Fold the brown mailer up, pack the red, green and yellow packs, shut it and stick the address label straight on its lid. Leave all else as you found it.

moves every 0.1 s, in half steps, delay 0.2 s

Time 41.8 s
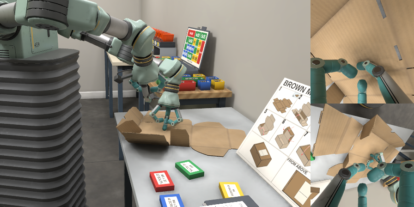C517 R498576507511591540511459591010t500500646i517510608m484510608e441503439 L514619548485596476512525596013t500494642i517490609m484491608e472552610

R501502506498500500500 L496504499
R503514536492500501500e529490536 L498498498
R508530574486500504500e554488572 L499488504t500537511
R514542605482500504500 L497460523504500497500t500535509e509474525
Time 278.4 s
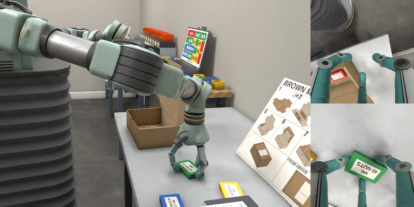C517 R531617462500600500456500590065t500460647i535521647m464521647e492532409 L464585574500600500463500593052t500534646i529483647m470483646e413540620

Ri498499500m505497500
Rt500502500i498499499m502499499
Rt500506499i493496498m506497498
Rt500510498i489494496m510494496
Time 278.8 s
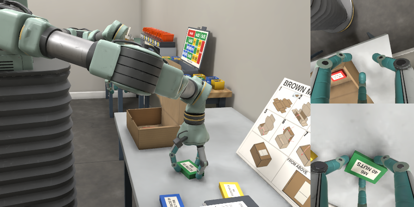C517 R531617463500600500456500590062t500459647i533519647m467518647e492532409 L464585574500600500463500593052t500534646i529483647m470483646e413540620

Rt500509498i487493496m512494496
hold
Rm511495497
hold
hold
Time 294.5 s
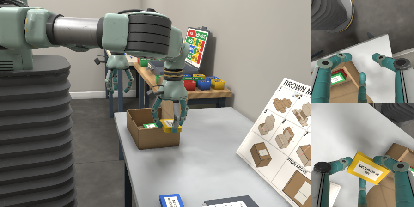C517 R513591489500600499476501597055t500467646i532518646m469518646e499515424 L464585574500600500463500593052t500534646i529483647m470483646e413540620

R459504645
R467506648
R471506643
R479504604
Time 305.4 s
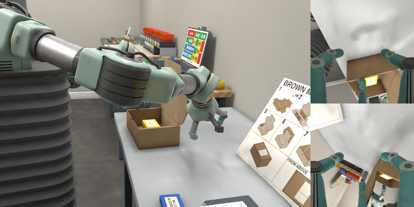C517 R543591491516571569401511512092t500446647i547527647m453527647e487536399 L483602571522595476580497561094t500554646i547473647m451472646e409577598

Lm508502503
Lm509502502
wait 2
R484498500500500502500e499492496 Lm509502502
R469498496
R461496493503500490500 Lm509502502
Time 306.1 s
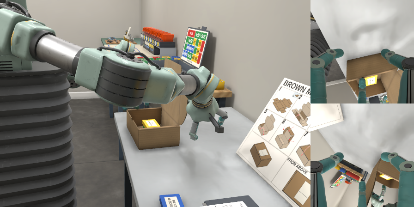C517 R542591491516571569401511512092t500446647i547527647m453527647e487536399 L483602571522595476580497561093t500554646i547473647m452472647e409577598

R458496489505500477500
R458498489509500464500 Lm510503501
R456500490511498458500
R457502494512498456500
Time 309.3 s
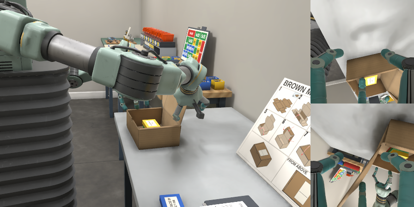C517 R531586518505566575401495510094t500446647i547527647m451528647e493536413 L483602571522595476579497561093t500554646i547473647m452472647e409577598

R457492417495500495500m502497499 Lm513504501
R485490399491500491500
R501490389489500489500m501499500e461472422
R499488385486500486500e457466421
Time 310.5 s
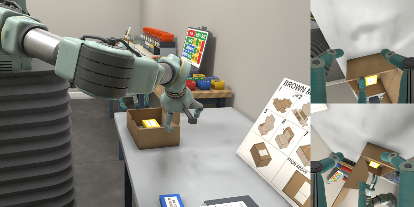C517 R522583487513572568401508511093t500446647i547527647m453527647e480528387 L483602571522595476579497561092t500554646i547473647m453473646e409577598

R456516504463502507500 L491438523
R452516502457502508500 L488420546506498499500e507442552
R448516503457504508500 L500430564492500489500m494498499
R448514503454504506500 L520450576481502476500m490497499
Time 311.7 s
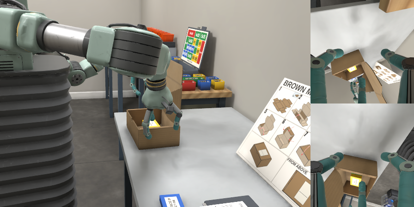C517 R506596490507596527401504511093t500446647i547527647m453527647e492524406 L498587597547574452579489561092t500554646i547473647m453473647e412574599

R497540504 L587520470e576474452
R496538501 L569520438e558494448
R498526498 L540512440
L519506461
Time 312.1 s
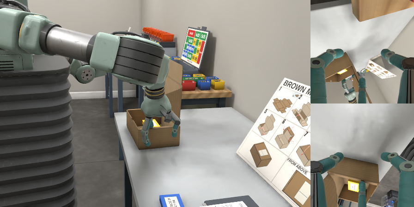C517 R506602492507596528401504511094t500446647i547527647m452527646e493528408 L512590596551569449578488561092t500554646i547473647m453473647e423570593

R498518498496500499500m503500502
Rm505500502 L501500496
Rm506500503
Rm507500503
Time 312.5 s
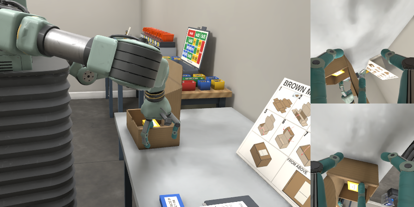C517 R506603492507595530401504511095t500446647i547527647m449527645e492529407 L514591591551570450578487561092t500554646i547473647m453473647e425571590

Rm507500503
Rm508500503 L496498499
Rm509500503 L483498496500500502500
L471498492500500500500
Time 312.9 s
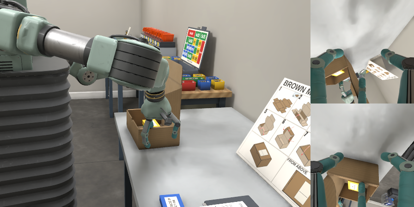C517 R506603492507595531401504511095t500446647i547527647m450527646e492529407 L514591591551570450578487561092t500554646i547473647m453473647e425571590

Rm509500502 L460498489503502490500
Rm510500502 L458496489507502475500
L458498489509500462500
L458500489512500456500
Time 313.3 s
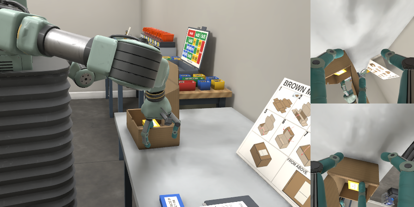C517 R506603492507595531401504511094t500446647i547527647m451528646e492529407 L510591590553568450578483560092t500554646i547473647m453474647e420576590

Rm510499502 L458504487512500456500e435572448
Rm511499502 L458506485512500456500e440566441
L459510481509500462500m500498499e443558439
L461514479508500469500m500497499e448548446
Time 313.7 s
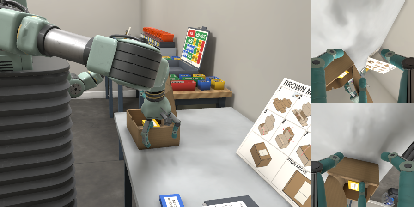C517 R506603492507595531401504511094t500446647i547527647m451527646e492529407 L504591588568557454571462559092t500554646i547473647m453475647e409588583

Rm512499502 L466514470502502486500e463534463
L471510464496504501500m499496500e475518481
L480500454488504518500e495502505
L489490451484504528500m498496500e509486521
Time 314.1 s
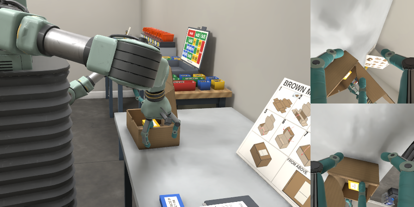C517 R506602493507595531401504511094t500446647i547527647m452527647e492529407 L499593584574550456567453558091t500554646i547473647m454474646e402594576

Rm512500501 L498482452482504535500e525474533
L506476453483504537500m497497500
Rm513499501 L514474454481504537500m496498500
L520472453481502537500m495499500
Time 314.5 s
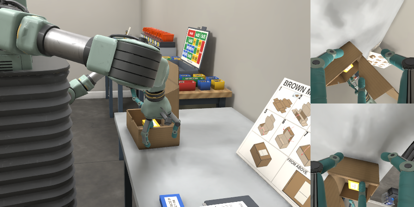C517 R506602493507595531401503511093t500446647i547527647m452527647e492529407 L497591576564557449574469560091t500554646i547473647m456472646e404591580

L526474452480502535500
L534474451482500533500m495500501
L542476452486500528500m494500501
L547480455491500521500e567462489
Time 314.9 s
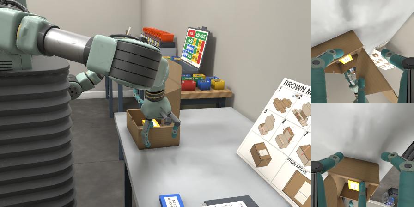C517 R506602493507595531401504511093t500446647i547527647m452527647e492529407 L501588569552562442579491561092t500554646i547473647m455472646e411585585

L546486464m495500500
L543492472
Rm513499501 L538496483
L537496489m497501500
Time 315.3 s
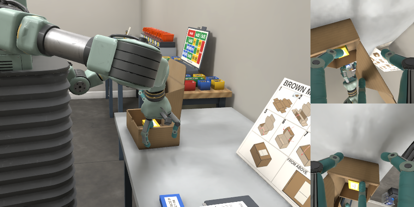C517 R506602493507595531401503511093t500446647i547527647m452527647e492529407 L508586563546565439579500561094t500554646i547473647m452471647e420580583

L536498495
L536498501m499502500
L537500505
L535498507m500502500
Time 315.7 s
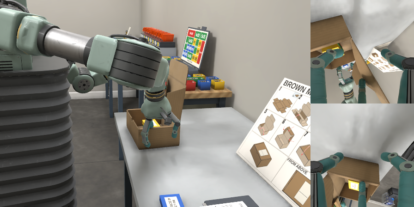C517 R506602493507595531401504511093t500446647i547527647m452527647e492529407 L514586562546564439580501561094t500554646i547473647m451471647e425577581

Rm514499501 L525498505m500503499
L508498501m501503499
L469498498
L431498499m500503500e450536515
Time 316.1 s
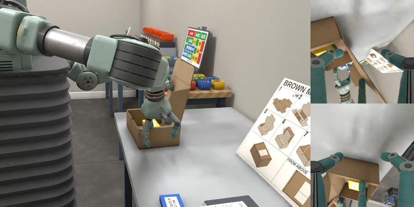C517 R506602493507595531401503511093t500446647i547527647m452527646e492529407 L518585562546564439580500561094t500554646i547473647m452472646e429574580

L414496521504500499500e435536531
L420494549508500499500m501503501e439522544
L434492581512500496500m502502501e449504557
L445492600516500496500e456492562
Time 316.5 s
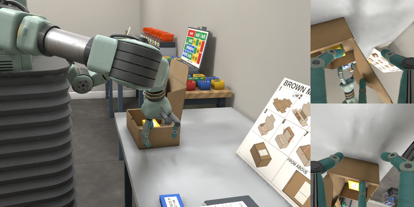C517 R506602493507595531401504511093t500446647i547527647m452527647e492529407 L508585565547565440579499561093t500554646i547473647m452474646e420579584

L439490603517500494500e448492563
Rm514498501 L433488592519500493500m500499500e441494558
L444490564m500498500e453498543
hold
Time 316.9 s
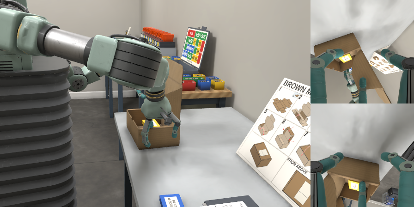C517 R506602493507595531401503511093t500446647i547527647m453528646e492529407 L498584580549569447579491561092t500554646i547473647m453475647e411579594

L485496512504500499500
Rm514499501
hold
hold
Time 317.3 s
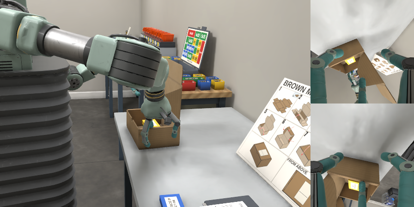C517 R506602493507595531401503512093t500446647i547527647m453527646e492529407 L494584585550570449579488560092t500554646i547473647m453473647e408579597

Rm515498501 L503456494506504501500t500496500i497502500m503502500
L506412487510510501500t500488500i490506500m510506500
L508372481516514502500i490506500e550410556
L509362475518516502500t500488500i490506500m510506500
L513364462519516504500t500488500i490506500m511506500
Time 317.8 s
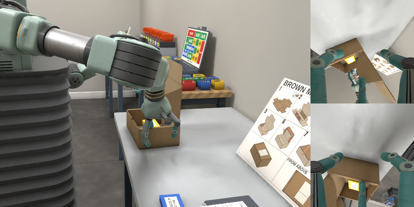C517 R506602493507595531401503511093t500446647i547527647m453527646e492529407 L495576584548572450580486558080t500547647i542476647m458476647e411572602

L521368449519518504500t500488500i489506500m511506500
L528374436519518504500t500497500i495503499m505503499
L535380427518518502500t500487496i483510494m517510494e586384493
L545404415518516502500t500498499i497502499m503502499e591402468
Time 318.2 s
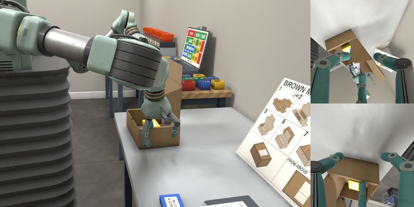C517 R506602493507595531401504511093t500446647i547527647m453527646e492529407 L497556578543578454585482549052t500533647i530483647m471483647e421554609

L556430404518516502500t500489497i487507496m513507496e593422443
L566458392518516502500t500504502i504498502m496498502e596440421
L574478385518516502500t500503502i504497502m495497502e594452405
L577488381518516502500e590458391
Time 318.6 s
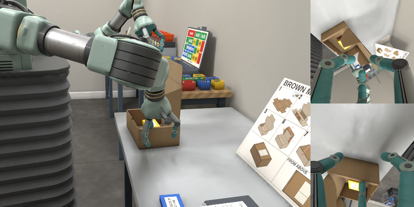C517 R506602493507595531401504511093t500446647i547527647m453527646e492529407 L504541565537583458590479539031t500526644i520488644m480489644e436540602

L574494385518516502500e582462386
L553496416514512500500
L530498452
hold
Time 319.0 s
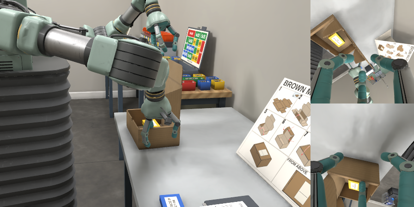C517 R506602493507595531401503511093t500446647i547527647m453527646e492529407 L516540547532587464593477528043t500530647i526485646m474485646e449533586

hold
hold
hold
L498512498t500496500i497502500m503502500
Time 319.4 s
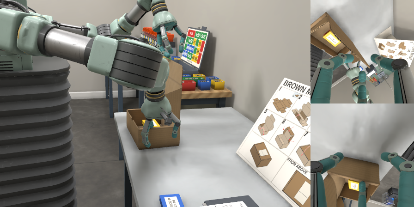C517 R506602493507595531401503511093t500446647i547527647m453527646e492529407 L519540543532588465594476526044t500530647i526485646m474485646e450533584

L496526499t500495500m504502500
L494538501500498498500t500495500i497502500m504502500
L494544503t500495500i497502500m504502500
L492544503t500495500i497502500m504502500
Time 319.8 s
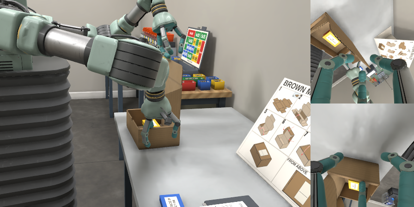C517 R506602493507595531401503511093t500446647i547527647m453527646e492529407 L519542543532588465594476526038t500526647i523486646m476486646e449536584

L494542501502498498500t500495500i497502500m504502500
L494530501t500495500i497502500m504502500
Lt500495500i497502500m504502500
Lt500495500i497502500m504502500
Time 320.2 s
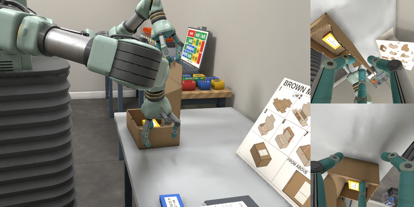C517 R506602493507595531401503511093t500446647i547527647m453527646e492529407 L518549543534588466593475527028t500520647i520488646m481489646e448542584

Lt500495500i497502500m504503500
Lt500495500i496502500m504503500
L496500499500500498500t500495500m504503500
L481500494504500485500t500495500i496502500m504502500
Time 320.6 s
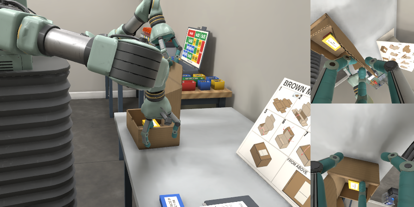C517 R506602493507595531401503511093t500446647i547527647m453527646e492529407 L518551543534588466593475527018t500514647i517490646m485491647e447543584

L464502491508500469500t500495500i496502500m504502500e471562506
L454506488512500456500t500500499i496503500m505502500e458586504
L452512486514500452500t500501499i496504500m505503500e453600492
L458516489514500450500i496504500m505503500e449606481
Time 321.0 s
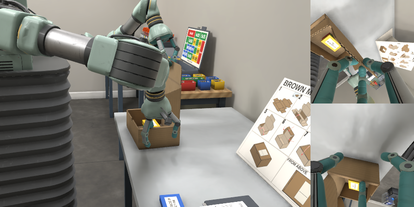C517 R506602493507595531401503511093t500446647i547527647m453527646e492529407 L515551543542585469590465526010t500510647i513491647m489494647e444549585

L464520491514500450500i496504500m505503500e445610467
L473528492514500450500i496504500e437616454
L481536494514500450500t500498499i496504499e428618447
L496546499514500454500i495505499m501501499e420614446
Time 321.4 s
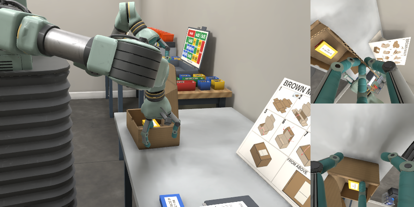C517 R506602493507595531401504512093t500446647i547527647m453527646e492529407 L510553541564573475577441523005t500514648i509493647m494497647e435566582

L508554503512500456500t500489495i492507494m511506493e417602452
L519558508511500462500t500480490i484513487m521512485e421584464
L527560508510500466500t500474485i477516479m528515477
L534562512510500472500m528513478
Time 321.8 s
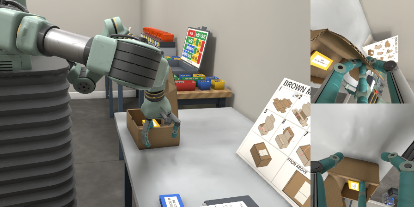C517 R506602493507595531401504512093t500446647i547527647m453527646e492529407 L510560541581555479558421518002t500516648i505496645m494499647e424582574

L538568515509498479500i478511482m528512478
L540572515508498483500t500475486m527511479
L538568515506498487500t500477487
Rm516499500 L528556512
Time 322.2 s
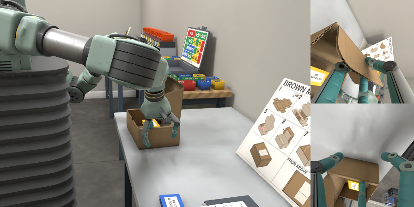C517 R506602493507595531401504512093t500446647i547527647m452527646e492529407 L514565542588544481547413514000t500514647i505500644m495501646e415589573

L515546508502500500500
Lt500474486
hold
Rm516499501
